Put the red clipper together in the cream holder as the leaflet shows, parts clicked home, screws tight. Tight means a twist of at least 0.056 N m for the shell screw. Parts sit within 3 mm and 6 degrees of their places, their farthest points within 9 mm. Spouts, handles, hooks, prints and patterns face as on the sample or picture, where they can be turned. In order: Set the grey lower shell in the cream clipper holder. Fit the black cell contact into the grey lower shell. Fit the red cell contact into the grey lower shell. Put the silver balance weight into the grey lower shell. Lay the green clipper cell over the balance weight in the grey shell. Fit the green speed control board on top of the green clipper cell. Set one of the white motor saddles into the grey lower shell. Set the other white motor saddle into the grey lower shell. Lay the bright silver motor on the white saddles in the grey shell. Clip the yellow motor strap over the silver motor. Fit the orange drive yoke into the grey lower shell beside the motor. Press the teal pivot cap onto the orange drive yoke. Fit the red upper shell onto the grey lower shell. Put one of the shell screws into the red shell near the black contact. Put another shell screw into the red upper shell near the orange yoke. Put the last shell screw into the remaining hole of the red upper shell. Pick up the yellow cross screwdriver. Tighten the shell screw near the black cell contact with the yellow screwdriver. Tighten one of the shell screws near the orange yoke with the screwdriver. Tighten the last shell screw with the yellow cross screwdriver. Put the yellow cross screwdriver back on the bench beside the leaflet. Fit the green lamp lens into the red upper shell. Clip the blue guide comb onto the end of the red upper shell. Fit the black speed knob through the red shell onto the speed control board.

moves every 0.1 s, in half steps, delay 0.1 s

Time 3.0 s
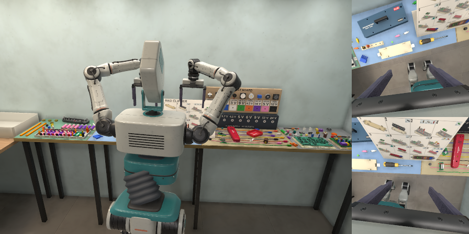C521 R528611586500600500599500486128e571556526 L454611583500600500599500486128e387557554

hold
R500496500 L500496500
R500486500e500486500 L500486500e500486500
R500472500e500470500 L500472500e500470500
R500460500e500460500 L500462500e500460500
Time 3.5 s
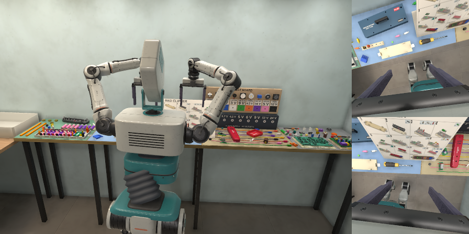C521 R528608586500600500599500486128e571555526 L454608583500600500599500486128e387556554

R500452500e497458501 L500452500e501458498
R500450500e497458501 L500448500e503458499
R500456500e500460500 L500456500e500460500
R500460500e500460500 L500462500e500460500
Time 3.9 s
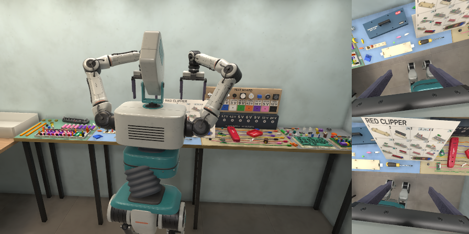C521 R528599586500600500599500486128e571546526 L454599583500600500599500486128e387547554

R500462500e500460500 L500462500e500460500
R500462500e500460500 L500460500e500460500
R500462500e500460500 L500462500e500460500
R500460500e500460500 L500460500e500460500
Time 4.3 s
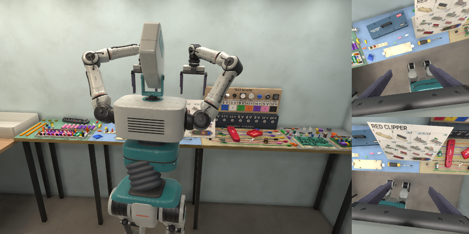C521 R528590586500600500599500486128e570537526 L454590583500600500599500486128e387538554

R500460500e500460500 L500460500e500460500
R500460500e500460500 L500460500e500460500
R500462500e500460500 L500462500e500460500
R500466500e503462499 L500466500e499462502
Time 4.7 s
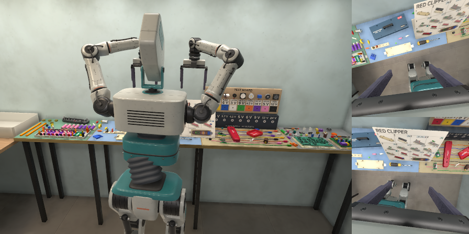C521 R528580586500600500599500486128e570528526 L454580583500600500599500486128e387529554

R500476500e504464501 L500476500e496466502
R500488500 L500488500e497480501
hold
hold
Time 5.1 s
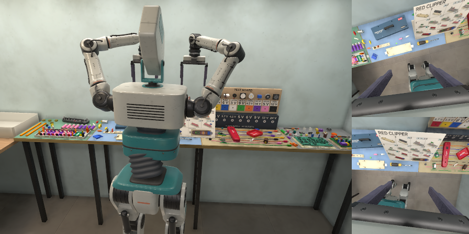C521 R528576586500600500599500487128e571521526 L454576583500600500599500486128e386522554

hold
hold
B500500499
B500500495
B500500489
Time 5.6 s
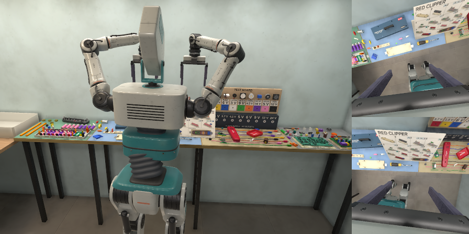C521 R528576586500600500599500486128e571521525 L455576583500600500599500486128e387522554

B500500482
B500500476
L502500501 B500500470
B500500463
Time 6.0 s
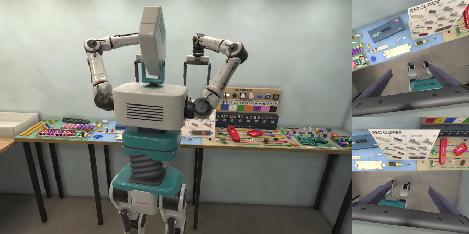C521 R534576582500600500598500480128e573521520 L460576584500600500598500480128e390522558

R501500498 B500500457
B500500452
L501500498 B500500447
B500500442
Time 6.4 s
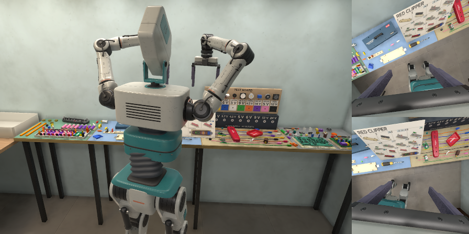C521 R546576572500600500594500467128e576521507 L473576585500600500594500467128e399522568

B500500437
R503500499 B500500433
B500500430
B500500427
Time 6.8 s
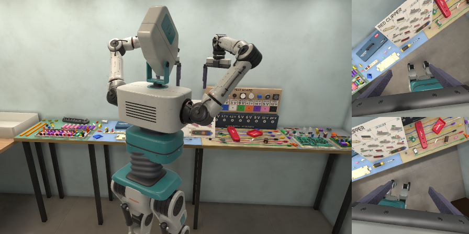C521 R559576558500600500587500451128e577522486 L489576583500600500587500451128e416522581

B500500424
B500500421
B500500419
B500500418
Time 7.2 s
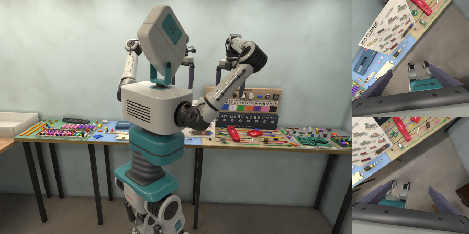C521 R574576533500600500571500430128e573522462 L513576575500600500571500430128e438522591

B500500417
B500500417
L501500498 B500500418
B500500418
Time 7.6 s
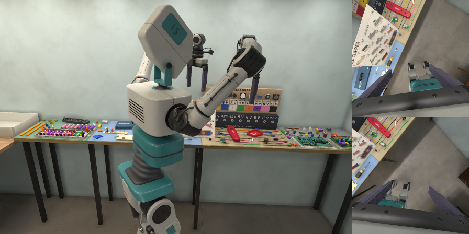C521 R580576509500600500554500416128e562522437 L531576564500600500553500415128e465522597

B500500419
B500500421
B500500424
B500500427
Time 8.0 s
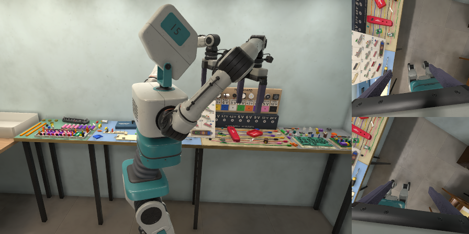C521 R581576478500600500528500404128e545522416 L548576544500600500528500404128e491522595

B500500430
B500500434
B500500438
L499500502 B500500442
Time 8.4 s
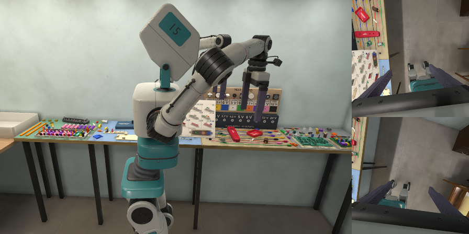C521 R575576455500600500507500400128e527522402 L558576526500600500507500400128e513522588

R499500502 B500500447
B500500452
B500500458
B500500464
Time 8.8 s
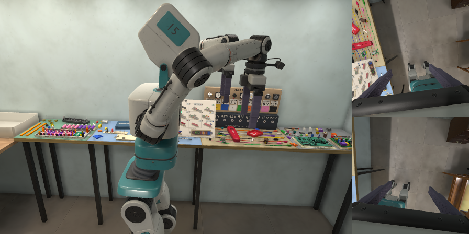C521 R568576439500600500491500400128e512522394 L562576512500600500491500400128e529522580

B500500470
R502500501 L501500503 B500500476
B500500482
B500500489
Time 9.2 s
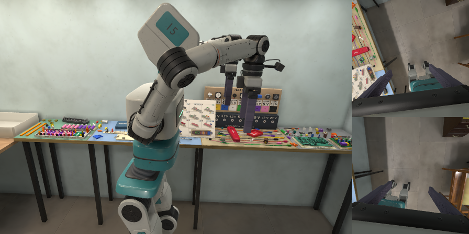C521 R564576432500600500483500401128e502522391 L564576505500600500483500401128e537522574

hold
B497500500
B491500500
B485500500
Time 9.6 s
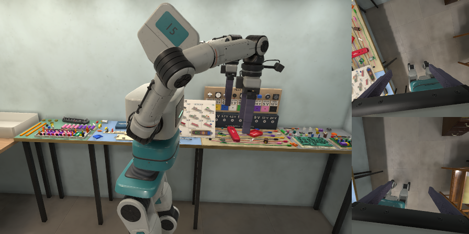C521 R562576430500600500481500402128e500522390 L563576504500600500481500402128e538522573

R496498502 B478500500
B472500500
B466500500
B460500500
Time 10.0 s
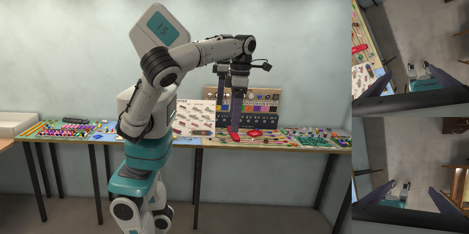C521 R552576432500600500481500402128e491521392 L553576506500600500481500402128e529522575

B455500500
B450500500
B446500500
B442500500
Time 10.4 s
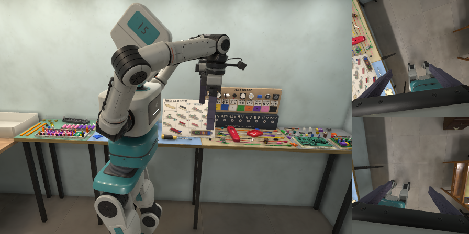C521 R531576436500600500481500402128e472521396 L532576510500600500481500402128e510522578

B438500500
B435500500
B433500500
B431500500
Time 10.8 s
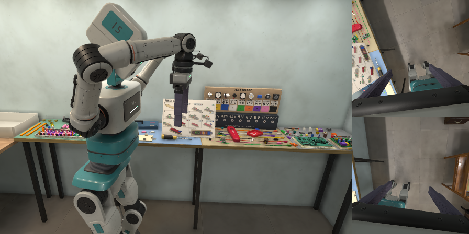C521 R504576442500600500481500402128e445521401 L505576515500600500481500402128e483522584

B429500500
B429500500
B429500500
B429500500
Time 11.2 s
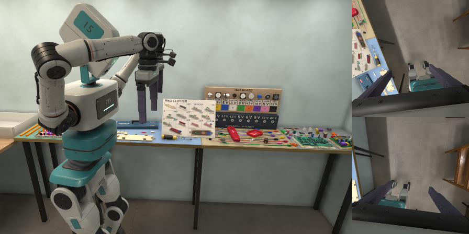C521 R472576448500600500481500402128e414521407 L474576521500600500481500402128e452522590

B430500500
B432500500
B435500500
B438500500
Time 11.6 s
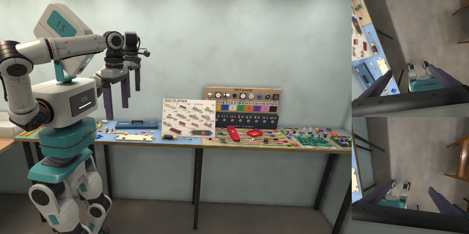C521 R446576453500600500481500402128e383521413 L447576526500600500481500402128e421522595

B441500500
B445500500
B449500500
B454500500
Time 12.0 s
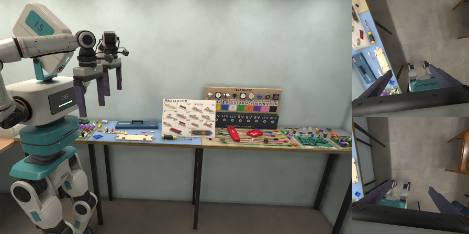C521 R419576458500600500481500402128e357521418 L421576531500600500481500402128e395522600

B459500500
B465500500
B471500500
B477500501
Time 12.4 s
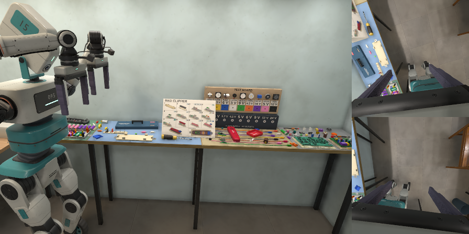C521 R400576462500600500481500402128e339521421 L401576535500600500481500402128e377522604

B483500501
B490500500
B496500500
L503500499 B500500508
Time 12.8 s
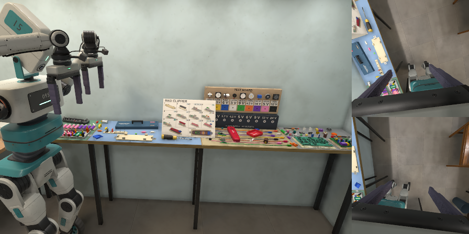C521 R393576463500600500481500402128e331521423 L394576536500600500481500402128e369522606

B501500523
L501500503 B500500539
B499500552
R501500503 B499500561
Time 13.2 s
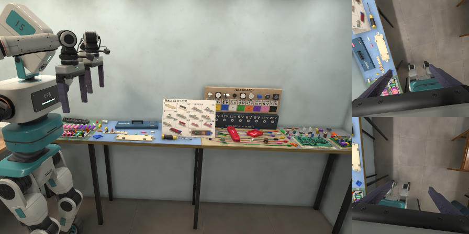C521 R399576471500600500490500401128e338521425 L393576544500600500490500401128e364522610

L499500502 B500500567
R502500501 B500500568
B500500565
B500500559
